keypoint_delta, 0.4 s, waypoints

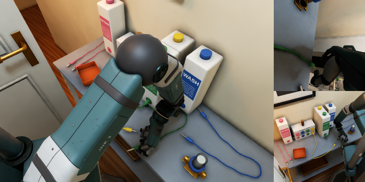R 2 720 274, -63 77 4, -7 0 -100, 23, tips 17 21 106, 17 74 108, 6 44 74. Base. Camera 760, -1 80 60, 100 1 0

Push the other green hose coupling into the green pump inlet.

R487529497473481490481480481t500500500i500500500m500500500 B500500500
